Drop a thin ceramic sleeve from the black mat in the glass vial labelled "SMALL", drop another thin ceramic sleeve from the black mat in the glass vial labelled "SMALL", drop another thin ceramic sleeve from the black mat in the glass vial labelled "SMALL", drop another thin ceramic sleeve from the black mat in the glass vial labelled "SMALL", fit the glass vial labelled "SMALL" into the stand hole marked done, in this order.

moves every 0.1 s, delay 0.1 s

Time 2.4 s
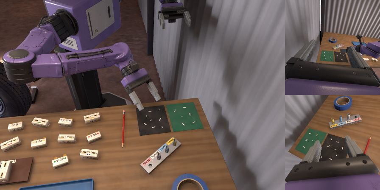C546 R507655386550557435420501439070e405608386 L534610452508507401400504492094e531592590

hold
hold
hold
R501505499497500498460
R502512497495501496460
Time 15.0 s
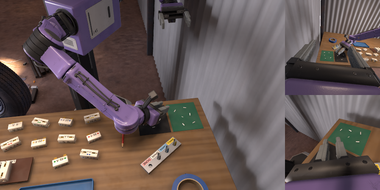C546 R521665394560545566574500432023e426594392 L534610452508507401400504492094e531592590

R494519520502487499500
R497515511501491499500
R498510506501494499500
R499507503
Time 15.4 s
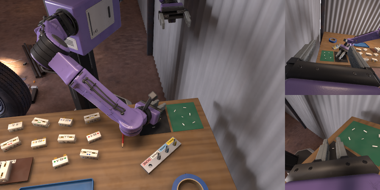C546 R519671401551543574582500443023e429599392 L534610452508507401400504492094e531592590

R499504501501498500500
hold
hold
hold
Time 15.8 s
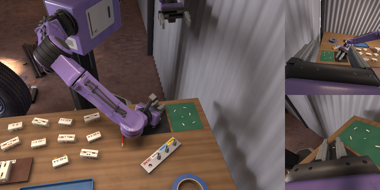C546 R519672401550542576584500445023e431601392 L534610452508507401400504492094e531592590

hold
R500502501
R499504501
R499506501
R500506500
hold
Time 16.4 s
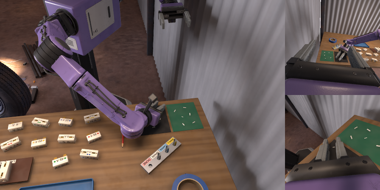C546 R518673401549542576584500445023e431601392 L534610452508507401400504492094e531592590

R500502500
hold
hold
R500501500500500500485
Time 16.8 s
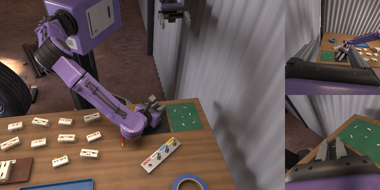C546 R518674401550542576584500445023e431602392 L534610452508507401400504492094e531592590

hold
hold
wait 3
R501493497499505501500
R502484493498511501500
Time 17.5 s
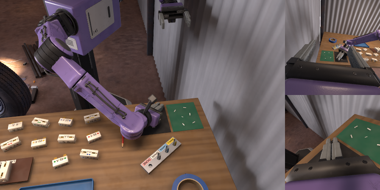C546 R518674401550542576584500445007e431602392 L534610452508507401400504492094e531592590

R505475483498517502500
R507471474497521502500
R510473463498523502500
R512477454498524502500
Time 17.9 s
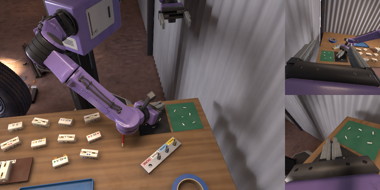C546 R520668397560544567575500434007e426596392 L534610452508507401400504492094e531592590

R514483446498524503500
R515487442498524503500
R516491441498524503500
R515495442498524503500
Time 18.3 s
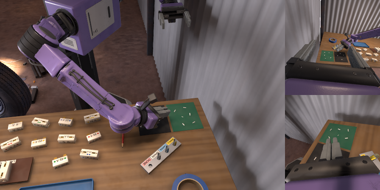C546 R524662382573547549555500416007e422592392 L534610452508507401400504492094e531592590

R514499445498524503500
R513503450498524503500
R510506460499524503500e509497504
R508508470499522503500
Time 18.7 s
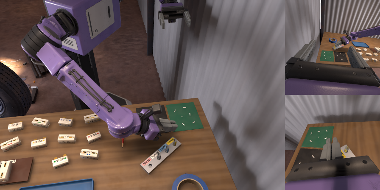C546 R528661366581550530535500406007e425592393 L534610452508507401400504492094e531592590

R504507482499518502500
R502505490499512501500
hold
R500502498
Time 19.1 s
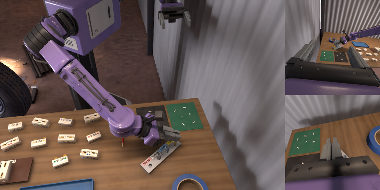C546 R531663356584553511513500401007e426591394 L534610452508507401400504492094e531592590

R501501500500501500500
hold
hold
hold
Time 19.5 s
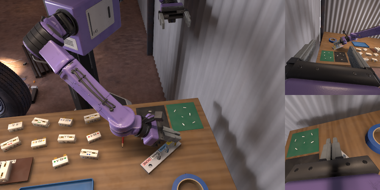C546 R531663356585553507509500400007e426591394 L534610452508507401400504492094e531592590

R499500500500500500516
hold
hold
R500499500
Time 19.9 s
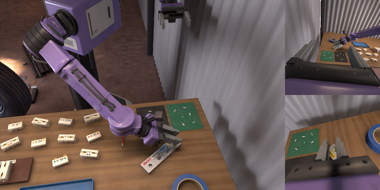C546 R531663356585553507509500400023e426591394 L534610452508507401400504492094e531592590

hold
hold
hold
R495495507500501499500
R489491516500501498500
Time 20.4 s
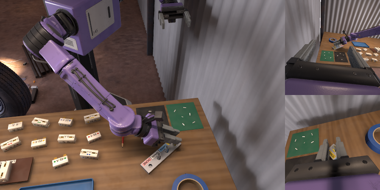C546 R531663356585553507509500400023e426591394 L534610452508507401400504492094e531592590

R478490531500501497500
R469492544500501497500
R462498554500501497500
R460504558
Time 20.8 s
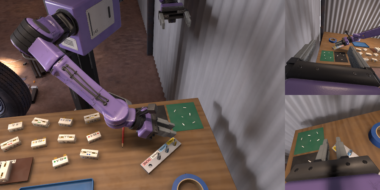C546 R525661363586551506507500400023e416587393 L534610452508507401400504493094e531592590

R460512559501500497500
R463518556501500497500
R470523547501500497500
R479523536
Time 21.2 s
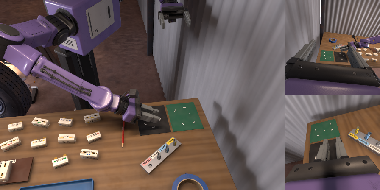C546 R512663380588548505505500400023e394592392 L534610452508507401400504493094e531592590

R488521523500500498500
R493517513
R496513507
R498509503
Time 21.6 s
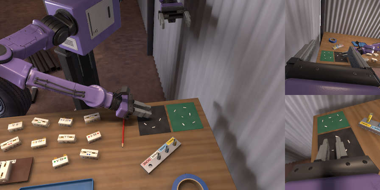C546 R507670390589546504505500400023e383606391 L534610452508507401400504492094e531592590

hold
hold
hold
hold
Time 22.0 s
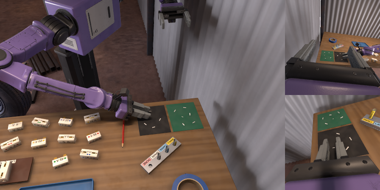C546 R506672390589546504505500400023e382609390 L534610452508507401400504492094e531592590

R499502500
R499505500
R499506500
R500506500
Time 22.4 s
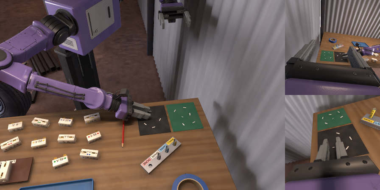C546 R506673390589546505505500400023e382610390 L534610452508507401400504492094e531592590

R500504500
hold
hold
hold
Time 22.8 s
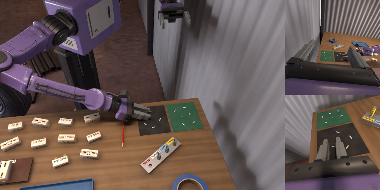C546 R506674390589545504505500400022e382611390 L534610452508507401400504492094e531592590

R500501500500500500485
hold
hold
hold
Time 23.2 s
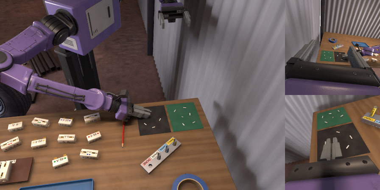C546 R506674390589545505505500400006e382612390 L534610452508507401400504492094e531592590

hold
hold
R502491497500504501500
R505481492501509502500
R515470478500515502500
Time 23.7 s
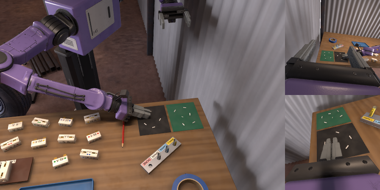C546 R506673390589546503503500400007e382612390 L534610452508507401400504492094e531592590

R523466464500520503500
R532470451500522503500
R538476442501523503500
R542485439501523503500
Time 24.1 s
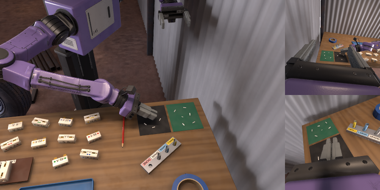C546 R514664378586549485483500401007e386609389 L534610452508507401400504492094e531592590

R543492439501523503500
R538500447501523502500
R531505457501522502500
R520507472501518502500
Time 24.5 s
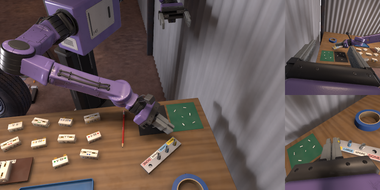C546 R527661360578552465459500409007e404601388 L534610452508507401400504492094e531592590

R510505484500513501500
R504503493
hold
hold
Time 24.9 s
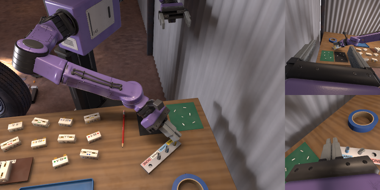C546 R531663355572553455447500415007e414601388 L534610452508507401400504492094e531592590

hold
hold
R500500500500500500516
hold
hold
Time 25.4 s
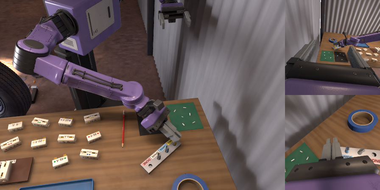C546 R531663354572553455447500415007e415601388 L534610452508507401400504492094e531592590

hold
hold
hold
hold
